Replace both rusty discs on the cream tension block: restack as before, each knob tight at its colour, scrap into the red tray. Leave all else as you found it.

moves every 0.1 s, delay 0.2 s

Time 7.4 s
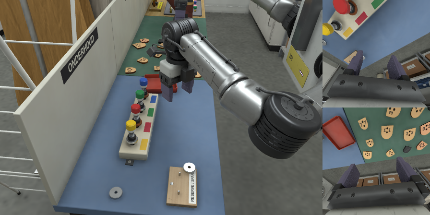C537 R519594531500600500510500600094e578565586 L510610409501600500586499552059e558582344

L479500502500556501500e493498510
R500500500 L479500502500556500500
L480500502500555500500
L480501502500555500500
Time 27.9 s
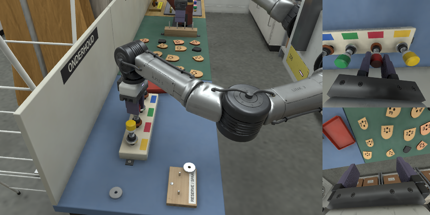C537 R519594531500600500510500600094e578564585 L480627412500600500479500402028e545591364

L500497501500445500500
L500497501500444500500
Re501501500 L500497501500444500500e500498500
L500497501500444500500
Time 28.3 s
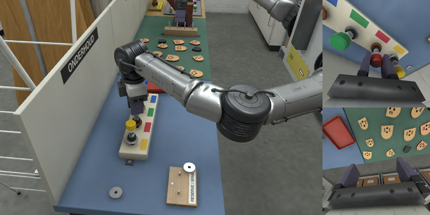C537 R519594531500600500510500600094e578564586 L480627412501600500544500410028e545591364

L500497501500444500500
L500497501500444500500
L500497501500444500500e499499501
L499497501499444500500
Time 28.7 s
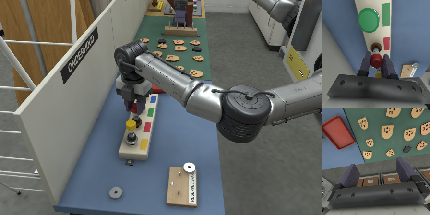C537 R519594531500600500510500600094e578564585 L480627412500600500595500469028e545591364

L499497501499444500500
L499497501500444500500e499498500
L499497501500444500500
L499497501499444500500
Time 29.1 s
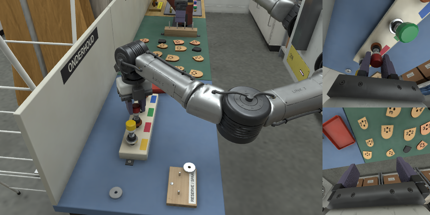C537 R520594531500600500510500600094e578564586 L480627412500600500588500548028e545592364

L499497501500444500500
L499497501500444500500e499498501
Re499504500 L499497501500444499500
L499497501500444499500
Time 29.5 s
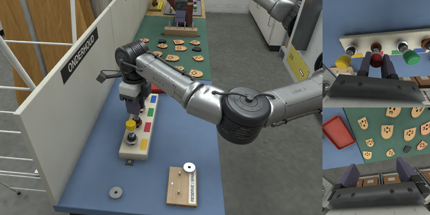C537 R519594531500600500510500600094e578564586 L480627412500600500526500596028e545592364

L499497500500444499500
L499497500500444499500e499497501
L499497500500444499500
L499497500500444499500
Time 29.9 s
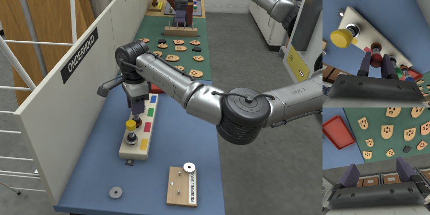C537 R520594531500600500510500600094e578565586 L480627412500600500448500586028e545593364

L499497500500443499500
L499497500500443499500e500500501
L499497500500444499500
L499497500500445500500
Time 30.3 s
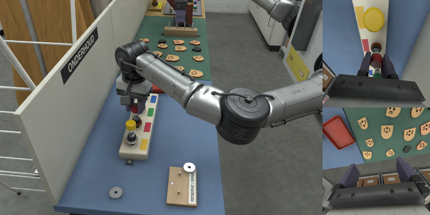C537 R519594531500600500510500600094e578565586 L480627412500600500402500522028e545593364

L499497500500444500500e500498500
L500498500501455500500
L500498500501478500500
hold
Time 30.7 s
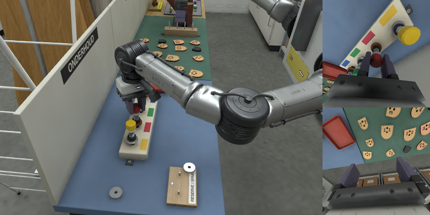C537 R519594531500600500510500600094e578565585 L480627412500600500416500445028e545593364

hold
L500498500500500500510
hold
hold
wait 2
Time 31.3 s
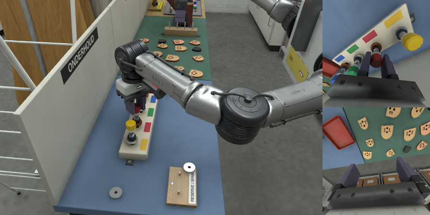C537 R519594531500600500510500600094e578565585 L480627412500600500423500437028e545593364

L500501500
L500501500500501500500
L500502500500508500500
L500502500500518500500
L500502500500534500500
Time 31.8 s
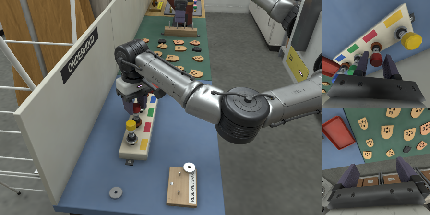C537 R519594531500600500510500600094e578565585 L480626412500600500422500437038e545593364

L500500500500547500500
L500500500500554499500e500496500
L500500500500556499500
L500500500500556500500
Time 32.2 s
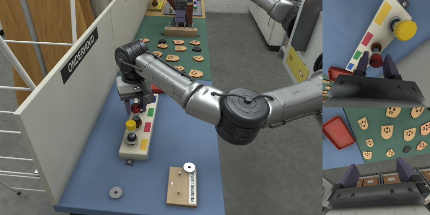C537 R519594531500600500510500600094e578565585 L480627412500600500403500477038e545593364

L500500500500556500500
L500500500500556500500
L500500500500556500500e500496499
L500500500500556500500
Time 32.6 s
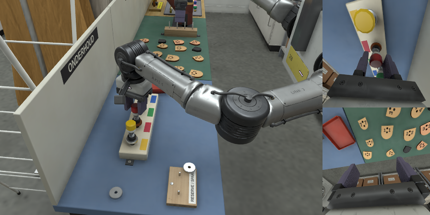C537 R519594531500600500510500600094e578565585 L480627412500600500416500554038e545593364

L500499500500555500500
L500500500500556500500
L500500500500556500500
L500500500500556500500e500498499
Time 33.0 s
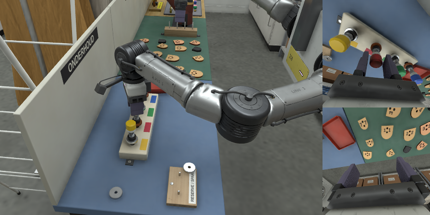C537 R519594531500600500510500600094e578565585 L480627412500600500481500598038e545592364

L500500500500556499500
L500500500500556500500
L500500500500556500500e499499500
L500500500500556500500
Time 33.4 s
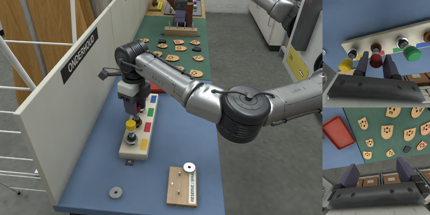C537 R519594531500600500510500600094e578565585 L480627412500600500558500582038e545592364

L500500500500556500500
L500500500500556500500e500498499
L500500500500556500500
L500500500500556500500
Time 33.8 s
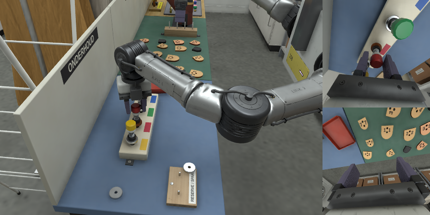C537 R519594531500600500510500600094e578565586 L480627412500600500599500514038e545592364

L500501500500556500500
Re501500500 L500500500500556500500e500497500
L500500500500555500500
L500499500500556500500
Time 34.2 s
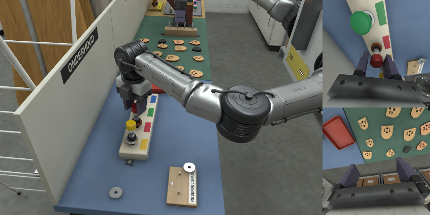C537 R519594531500600500510500600094e578565586 L480627412500600500579500438038e545591364

L500499500500556500500
L500500500500556500500e500498500
L500500500500552500500
L500500500501534500500
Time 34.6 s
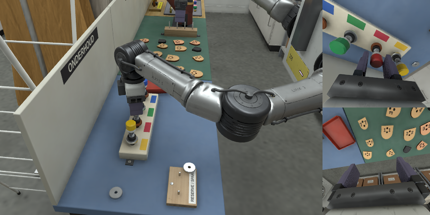C537 R519594531500600500510500600094e578565585 L480627412500600500510500401038e545591364

hold
L500500500500502500500
hold
L500499500500500500462
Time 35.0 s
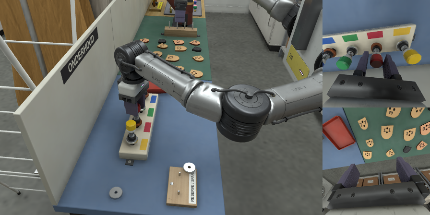C537 R519594531500600500510500600094e578564586 L480627412500600500461500408038e545591364

hold
L500500500
hold
hold
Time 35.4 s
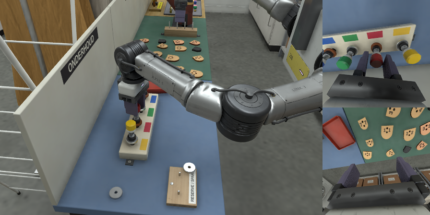C537 R519594531500600500510500600094e578564586 L480627412500600500461500408038e545591364

hold
L500500500500498500500
L500499500500492500500
L500497500500483500500
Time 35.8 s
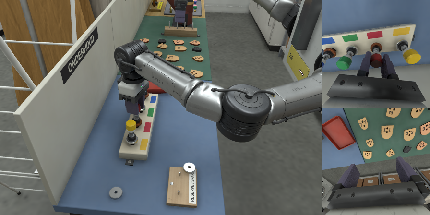C537 R519594531500600500510500600094e578564586 L480627412500600500461500408028e545591364

L500497500500469500500
Re500500499 L500497500500457500500e500496500
L500497501500452500500
L500497501500451500500
